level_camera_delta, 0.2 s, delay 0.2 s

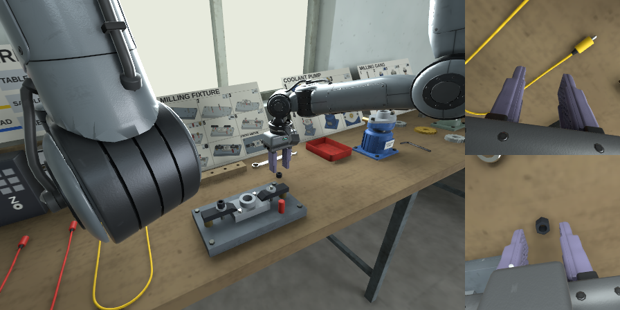R 128 371 621, 0 100 0, 91 0 41, 40. L -303 303 437, 0 100 0, 44 0 90, 40. Base. Camera 414, -3 46 89, 100 7 0

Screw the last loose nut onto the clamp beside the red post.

R500527500500501500500 L500500500 B500500500
